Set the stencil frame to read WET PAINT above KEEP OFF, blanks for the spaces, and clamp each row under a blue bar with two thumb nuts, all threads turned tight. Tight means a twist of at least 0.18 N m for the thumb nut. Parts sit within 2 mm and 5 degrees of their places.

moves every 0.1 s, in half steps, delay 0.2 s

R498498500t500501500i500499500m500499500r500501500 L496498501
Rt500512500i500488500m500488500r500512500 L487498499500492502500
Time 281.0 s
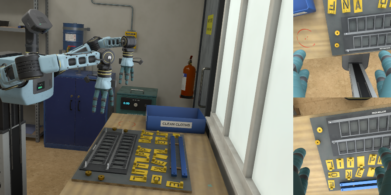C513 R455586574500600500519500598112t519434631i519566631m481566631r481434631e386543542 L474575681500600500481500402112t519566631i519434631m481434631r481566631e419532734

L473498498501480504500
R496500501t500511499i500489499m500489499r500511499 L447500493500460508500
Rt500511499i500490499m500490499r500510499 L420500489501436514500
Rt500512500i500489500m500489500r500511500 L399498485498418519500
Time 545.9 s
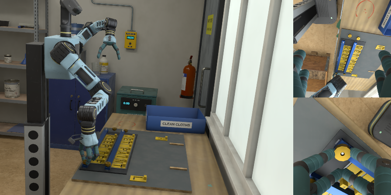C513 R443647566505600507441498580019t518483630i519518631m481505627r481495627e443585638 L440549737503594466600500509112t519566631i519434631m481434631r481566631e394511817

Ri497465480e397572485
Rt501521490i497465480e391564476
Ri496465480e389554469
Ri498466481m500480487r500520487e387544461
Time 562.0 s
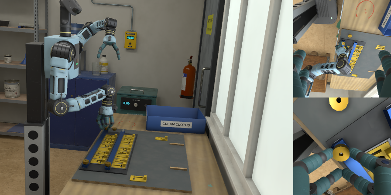C513 R445646674494600494571500429019t518481631i519517630m481506627r481494627e388607633 L440549738503594466600500509112t519566631i519434631m481434631r481566631e395511817

R499500523500656500500e471490564
R503500522500654500500e487492534
R509500521500652500500e497498513
R510500518500640500500e500500502
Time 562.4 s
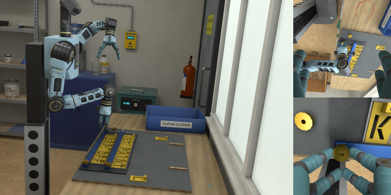C513 R444646677491600500491499400019t518481631i519517631m481506627r481494627e379605647 L440548738503594466600500509112t519566631i519434631m481434631r481566631e395511817

R511500512500618500500e499500504
R508500509500578500500t501512496i500481492m500495498r500505498e499498506
R505500503500542500500
hold
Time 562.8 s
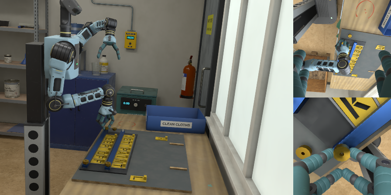C513 R445646680494600506423499437019t518482631i519518631m481506627r481494627e379605649 L440549738503594466600500509112t519566631i519434631m481434631r481566631e394511817

Rt500511496i500481492r500504498
Rm500495498
Ri500482492m500496498
R498500498500496500500t500505499i500490497m500498499r500502499
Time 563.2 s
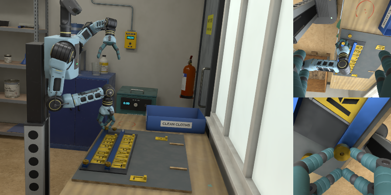C513 R446646681495600507412499452020t519482631i519518631m481506627r481494627e379605650 L440549738503594466600500509112t519566631i519434631m481434631r481566631e394511817

R498500498500490500500t501500500i500499500m500500499r500501500
R498500498500488500500t500498500i500502500m500502500r500498500
R498500498500490500500t500496500i500504500m500504500r500496500
R495498497500482500500t500492500i500507500m500512502r500488502e500500498
R492496493500464500500t500494500i500507500m500514503r500486503e500500498
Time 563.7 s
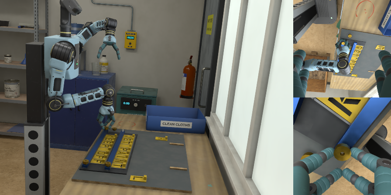C513 R446646681495600507414499449023t519481631i519520631m481508627r481493627e379605649 L440549738503594466600500509112t519566631i519434631m481434631r481566631e394511817

R490494490500432500500i500503500m500513503r500487503
R489494486500398500500m500509502r500491502
R490494482502372500500
R491496479502358500500m500503501r500497501e559510403
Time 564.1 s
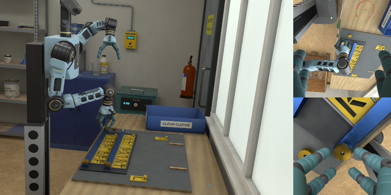C513 R445646681493600506425499434036t519474631i519527631m481520630r481480630e379605648 L440549738503594466600500509112t519566631i519434631m481434631r481566631e394511817

R493498477500354500500e568504395
R496498474500352502500
R502500473500352502500r500499500
R507500476500350502500
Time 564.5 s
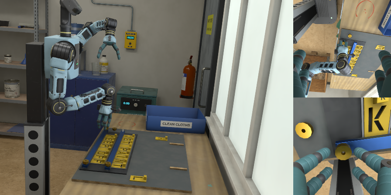C513 R444645678492600500489499401036t519474631i519526631m481525631r481475631e387607635 L440549738503594466600500509112t519566631i519434631m481434631r481566631e394511817

R512500479500350502500
R515500483500350502500
R517500486500352502500e572466433
R520498490500352500500
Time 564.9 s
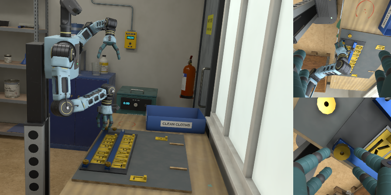C513 R445645674495600493567498426036t519474631i519526631m481526631r481474631e398605621 L440549738503594466600500509112t519566631i519434631m481434631r481566631e394511817

R519498494500352502500
R520498498500352502500
R519500504500352502500
R519500510500350500500
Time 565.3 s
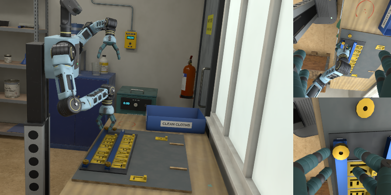C513 R448645673502600491600498500036t519474631i519526631m481526631r481474631e410599612 L440549738503594466600500509112t519566631i519434631m481434631r481566631e394511817

R517500513500350500500
R512500516500350500500
R508500519500350502500
R502498520500352502500
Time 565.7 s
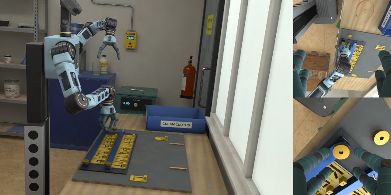C513 R452645674508600495567499574036t519474631i519526631m481526631r481474631e419593606 L440549738503594466600500509112t519566631i519434631m481434631r481566631e394511817

R498498521500352502500e534470489
R494498522500350500500
R490500521500350500500
R485500517500350500500
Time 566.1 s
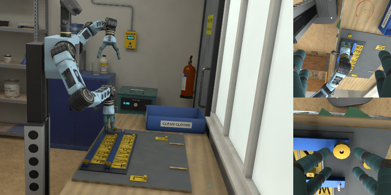C513 R453645678509600502490499600036t519474631i519526631m481526631r481474631e426588604 L440549738503594466600500509112t519566631i519434631m481434631r481566631e394511817

R483498514500350502500
R480498510500350502500
R477500505500350502500
R476502501502350500500
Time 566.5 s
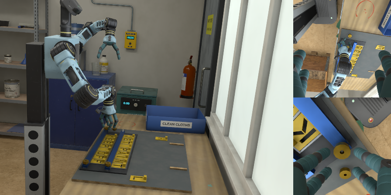C513 R451645681505600507419500559036t519474631i519526631m481526631r481474631e431583603 L440549738503594466600500509112t519566631i519434631m481434631r481566631e394511817

R477502497502358500500
R480502494500374500500
R486502493500404500500
R491502496500442500500
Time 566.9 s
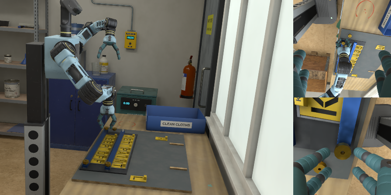C513 R447646682498600508402499481036t519474631i519526631m481526631r481474631e436578603 L440549738503594466600500509112t519566631i519434631m481434631r481566631e394511817

hold
hold
hold
hold
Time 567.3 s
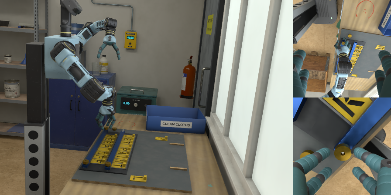C513 R446646681494600507418499442036t519474631i519526631m481526631r481474631e438576603 L440549738503594466600500509112t519566631i519434631m481434631r481566631e394511817

R500498498500506500500t500505500i500493500m500494500r500506500
R500498500500512500500t500503500i500496499m500496499r500504499
R500500500500514500500t500509497i500484495m500485495r500515495
R500500500500516500500t500504500i500495500m500495500r500505500
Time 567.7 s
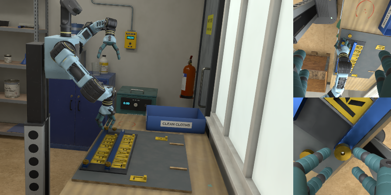C513 R446646681494600507418499442031t519476631i519523631m481523631r481476631e438576603 L440549738503594466600500509112t519566631i519434631m481434631r481566631e394511817

R502500502500532500500i500502501
R507498503500556500500t500496502m500500502r500500502
R513500503500592500500t500505499i500489497m500492498r500508498
R517500503500622500500t500515494i500475489m500479490r500521490
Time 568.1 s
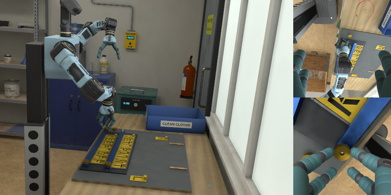C513 R446646681495600507411499453024t519480631i519521631m481517630r481483630e437576603 L440548737503594466600500509112t519566631i519434631m481434631r481566631e394511817

R520500500500644500500t500524489i500463480m500469481r500531481
R522498495500654498500t500520491i500466482m500478487r500522487
R520498490500658498500t500519492i500468483m500483490r500517490
R517498486500658498500t500518493i500469485m500484492r500516492
